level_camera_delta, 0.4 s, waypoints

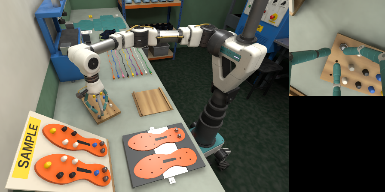R -210 617 555, 1 100 0, -47 1 88, 29, tips 0 -20 199, 18 10 200, -18 11 199. Base. Camera 1529, 1 67 74, 100 -2 0

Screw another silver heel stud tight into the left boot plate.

R484513504500484501501t500500500i500500500m500500500 B500500500
